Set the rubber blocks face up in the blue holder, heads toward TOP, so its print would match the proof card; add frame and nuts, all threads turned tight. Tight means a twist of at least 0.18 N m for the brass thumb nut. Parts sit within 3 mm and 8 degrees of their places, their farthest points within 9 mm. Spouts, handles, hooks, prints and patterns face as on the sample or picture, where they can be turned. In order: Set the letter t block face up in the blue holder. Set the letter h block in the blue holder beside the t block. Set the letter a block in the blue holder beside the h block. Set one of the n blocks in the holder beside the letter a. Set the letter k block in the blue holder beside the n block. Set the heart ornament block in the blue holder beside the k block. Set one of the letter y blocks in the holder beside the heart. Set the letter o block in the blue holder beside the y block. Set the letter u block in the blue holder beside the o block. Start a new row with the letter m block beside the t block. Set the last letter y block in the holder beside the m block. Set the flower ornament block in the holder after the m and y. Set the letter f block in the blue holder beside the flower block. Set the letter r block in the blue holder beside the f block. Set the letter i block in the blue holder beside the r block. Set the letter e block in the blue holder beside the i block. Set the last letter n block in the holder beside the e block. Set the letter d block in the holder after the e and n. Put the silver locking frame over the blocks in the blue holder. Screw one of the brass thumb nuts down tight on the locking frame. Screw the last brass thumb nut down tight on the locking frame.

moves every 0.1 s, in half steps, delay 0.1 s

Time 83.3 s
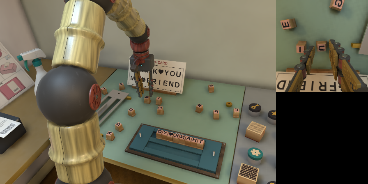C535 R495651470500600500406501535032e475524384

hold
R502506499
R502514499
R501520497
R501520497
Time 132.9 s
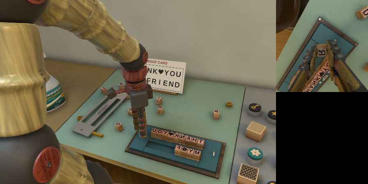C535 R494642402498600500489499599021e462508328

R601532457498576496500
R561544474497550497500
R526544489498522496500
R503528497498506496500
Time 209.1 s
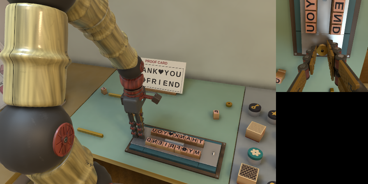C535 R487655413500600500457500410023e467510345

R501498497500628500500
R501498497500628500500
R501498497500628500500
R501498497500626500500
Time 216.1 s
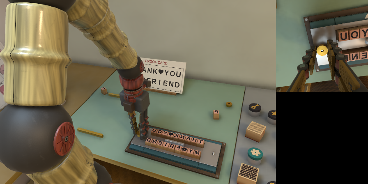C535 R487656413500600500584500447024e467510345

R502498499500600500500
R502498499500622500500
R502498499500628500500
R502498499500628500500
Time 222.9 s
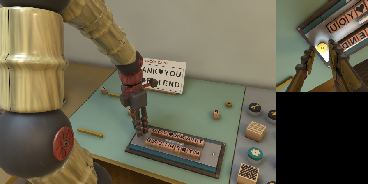C535 R487651414500600500562500422030e466510341

R499526498500444500500
R499532498
R499518498
R501502497
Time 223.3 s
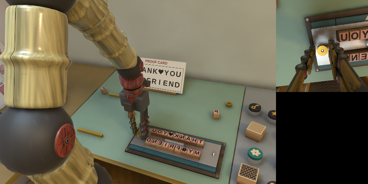C535 R487656414500600500586500449030e467511344

hold
hold
R501498497500502500485
hold
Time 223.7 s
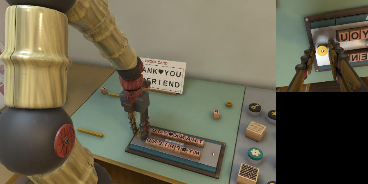C535 R487656413500600500586500449030e467511345

hold
R501496497500502500500
R501496497500508500500
R501496497500522500500
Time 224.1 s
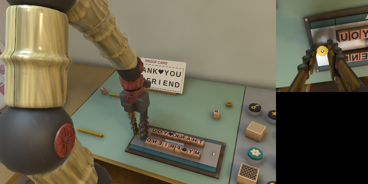C535 R487656413500600500585500447024e467511345

R502496499500558500500
R502496499500594500500
R502496499500614500500
R499496498502620499500
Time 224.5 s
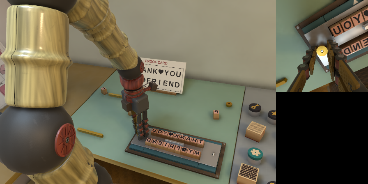C535 R487656414500600500554500416023e467511345

R499496498500622500500
R502498499500620500500
R504498498500620500500
R501498497500620500500
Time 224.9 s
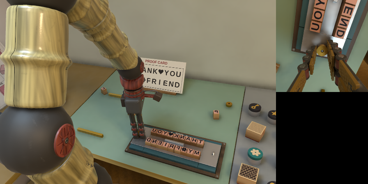C535 R488656413500600500475500403023e467511345

R500498500500622500500
R502498499500622500500
R501498497500620500500
R502496499502620499500
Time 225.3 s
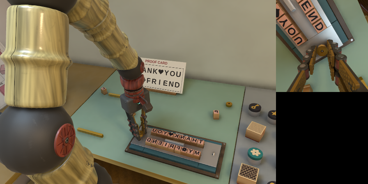C535 R487656413500600500412500452024e467511345

R502498499502620499500
R501498497500622500500
R501498497500622500500
R502498499500620500500
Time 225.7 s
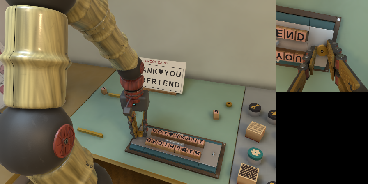C535 R487656413500600500405500532024e467511345

R501498497500620500500
R500498496500620500500
R501496497500622500500
R503496497499620498500
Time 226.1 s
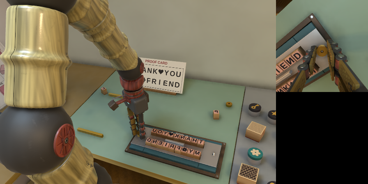C535 R487656413500600500458500591024e467511345

R501496497500622500500
R501496497500620500500
R501496497500620500500
R501496497499612498500
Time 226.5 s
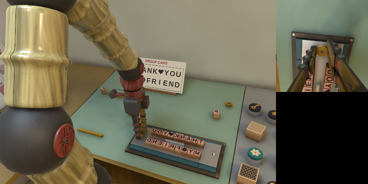C535 R487656413499600500538500593024e467511345

R499496498499576498500
hold
hold
R501494497501502502490
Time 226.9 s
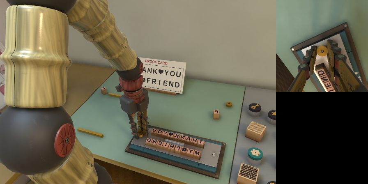C535 R487656413500600500573500568022e467511345

hold
hold
R501496497
hold
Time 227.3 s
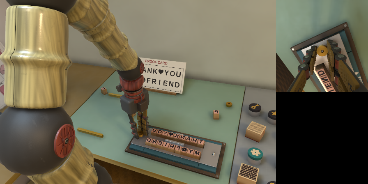C535 R487656413500600500573500568022e467511344

hold
R502496499500544500500
R502496499500588500500
R501496497500612500500
R501494497500608500500
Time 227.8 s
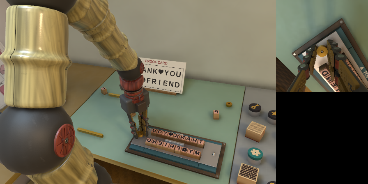C535 R487656413500600500589500546023e467511345

R501494497500574500500
R500496500500532500500
hold
hold
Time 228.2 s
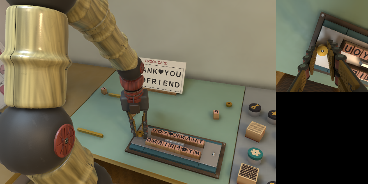C535 R487656413500600500600500497022e467511345

hold
R501494497500502500510
R501494497500502500507
hold
R501496497500500500500
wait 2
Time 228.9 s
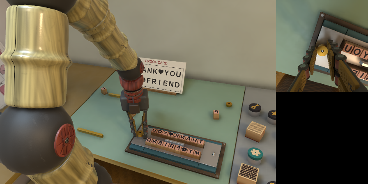C535 R487656413500600500600500496024e467511345

hold
hold
R499486498
R499468498
R501462497500474500500
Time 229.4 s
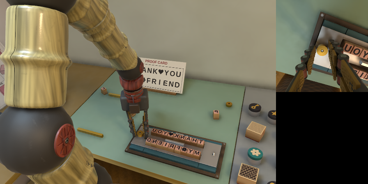C535 R487656413500600500600500496029e467511344

R501476497500430500500
R501492497500392500500
R502498499500378500500
R501498497500376500500
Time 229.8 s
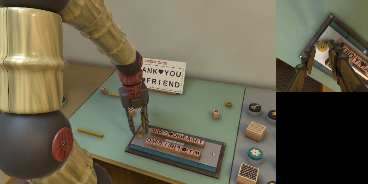C535 R487651413500600500593500536029e466509341

R501498497500376500500
R501498497500376500500
R503498497498376501500
R503496497498376501500
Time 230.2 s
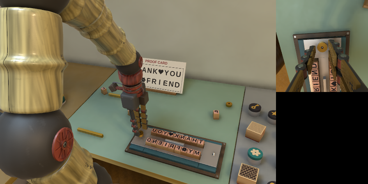C535 R487651413500600500534499594029e466509341

R502496499500376500500
R502508499501402502500
R501528497500448500500
R501532497
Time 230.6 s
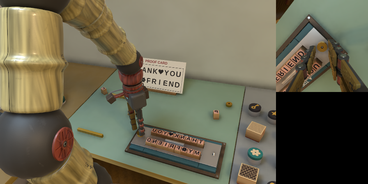C535 R487652413500600500456500590029e466510341

R501518497
R501502497
hold
hold
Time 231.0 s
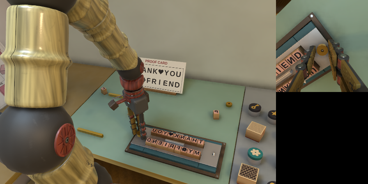C535 R488656413500600500450500587029e467511344

R500498500501500502485
hold
hold
R499496498500502500500
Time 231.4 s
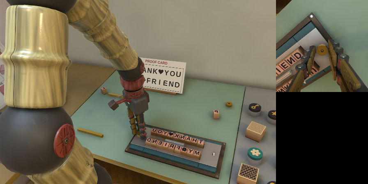C535 R487656413500600500450500587029e467511345

R499496498500510500500
R501496497500520500500
R501496497500546500500
R501496497500570500500
